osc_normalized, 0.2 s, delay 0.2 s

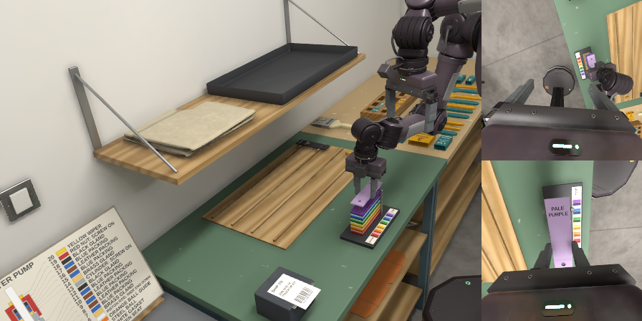R 489 -185 136, 0 -1 -100, -42 91 0, 39. L 512 -5 445, 0 0 -100, 0 -100 0, 110. Base. Camera 1275 714 909, -35 -81 -47, -88 45 -13

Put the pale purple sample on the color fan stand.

[-0.005, -0.002, -0.033, 0.000, 0.000, 0.000, 0.47, 0.000, 0.000, 0.000, 0.000, 0.000, 0.000, -1.00, 0.000, 0.000, 0.000]
